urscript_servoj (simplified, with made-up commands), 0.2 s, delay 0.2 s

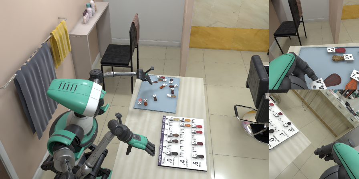R joints 123 55 -62 99 -86 97 -155, 502 -206 1171, 1 1 -100, 92 38 1, 96, tips 15 -12 123, 21 106 124, 4 106 125, -13 107 122, -28 104 102. L joints 111 119 -93 110 43 -82 119, 332 716 913, 44 23 -87, 45 -89 -1, 13, tips 15 -26 124, 15 -62 125, 7 -44 65, -10 -42 58, -22 -41 52. Torso joints 159. Base. Camera 735 -1010 2191, -24 76 -61, 96 28 -2
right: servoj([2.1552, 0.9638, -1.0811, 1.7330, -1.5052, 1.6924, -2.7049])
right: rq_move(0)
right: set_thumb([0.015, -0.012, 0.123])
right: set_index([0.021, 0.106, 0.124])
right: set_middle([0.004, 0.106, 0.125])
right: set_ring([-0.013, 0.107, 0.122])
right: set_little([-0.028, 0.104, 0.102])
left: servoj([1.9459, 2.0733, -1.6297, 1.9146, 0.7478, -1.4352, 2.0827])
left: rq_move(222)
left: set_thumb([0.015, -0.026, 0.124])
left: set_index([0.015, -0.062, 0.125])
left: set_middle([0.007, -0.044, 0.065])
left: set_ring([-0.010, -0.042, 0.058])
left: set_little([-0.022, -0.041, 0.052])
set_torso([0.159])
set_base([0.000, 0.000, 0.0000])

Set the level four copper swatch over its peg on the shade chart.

right: servoj([2.1532, 0.9646, -1.0817, 1.7335, -1.5055, 1.6905, -2.7053])
left: servoj([1.9606, 1.9468, -1.6670, 2.0740, 0.7398, -1.5955, 2.2551])
left: rq_move(255)
left: set_thumb([0.016, -0.039, 0.121])
left: set_index([0.017, -0.050, 0.122])
left: set_middle([0.007, -0.045, 0.063])
left: set_ring([-0.011, -0.043, 0.057])
left: set_little([-0.021, -0.041, 0.052])
set_base([0.000, 0.000, 0.0003])
